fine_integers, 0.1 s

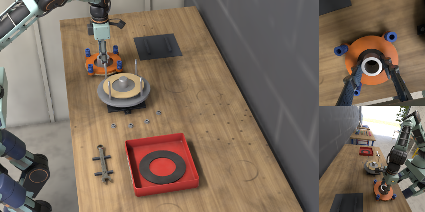R 476 230 33, -1 0 -100, 0 -100 0, 51. Base. Camera 363 -1563 1231, 14 76 -63, 98 -19 -1
47629,23004,3275,-31370,-77,94,5077,0,0,0

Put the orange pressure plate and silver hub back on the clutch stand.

47617,23004,2718,-31365,-70,96,5079,16,-7,-4
